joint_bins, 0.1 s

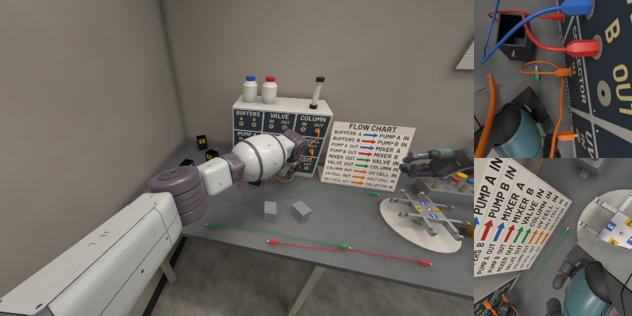R joints 28 78 8 85 111 -74 93, 669 -616 1043, 39 88 -27, 21 -37 -91, 7, tips 24 39 133, 26 78 136, 8 55 93. L joints 99 -8 -80 53 60 -72 160, 861 -335 862, 29 -73 -62, -5 -66 75, 0, tips 25 -50 134, 28 -66 136, 9 -56 78. Torso joints 442. Base. Camera 222 -6 1414, 81 -6 -58, -7 -100 0

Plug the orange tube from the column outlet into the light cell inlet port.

128 128 128 128 128 128 128 14 128 128 128 128 128 128 128 128 128 128 127 128 127 128 128 128 0 129 127 127 129 129 127 128 128 128 128 128 128 128
